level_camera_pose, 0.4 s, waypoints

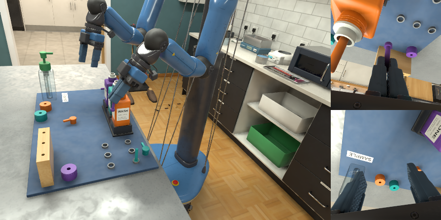R -288 338 932, -15 97 -20, 81 0 -58, 68. L -125 348 652, -53 81 -27, 52 5 -85, 7. Base. Camera 532, 6 50 87, 99 -12 0
R428585483485597480581500442068 L469587413447581473552505415007 B500500500

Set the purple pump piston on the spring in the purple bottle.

L456574444444581482534503406005
